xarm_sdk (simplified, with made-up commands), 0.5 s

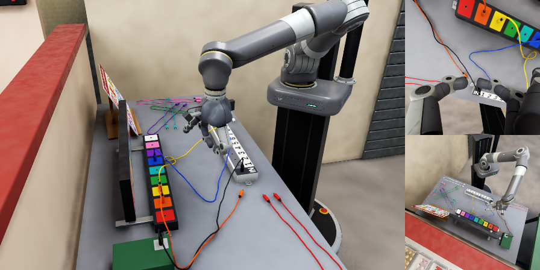R 611 -79 1004, -2 -4 -100, -48 -88 5, 17, tips 0 -21 157, 30 125 157, 0 19 160, -30 124 157. Base. Camera 1370 367 1535, -74 -47 -48, -53 85 -1
arm.set_servo_cartesian([610.8, -78.7, 1003.6, 177.4, 0.2, -28.4])
arm.set_gripper_position(95)
arm.move_thumb(0.0, -21.4, 157.4)
arm.move_index(30.3, 124.6, 156.9)
arm.move_middle(0.0, 18.8, 160.0)
arm.move_ring(-30.3, 124.5, 157.0)
base.move(0.0, 0.0, 0.0)

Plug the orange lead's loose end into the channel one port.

arm.set_servo_cartesian([568.5, -19.6, 910.0, 170.2, 26.6, -0.3])
arm.set_gripper_position(94)
arm.move_thumb(0.0, -21.6, 157.3)
arm.move_index(30.3, 125.1, 157.2)
arm.move_middle(0.0, 19.3, 160.3)
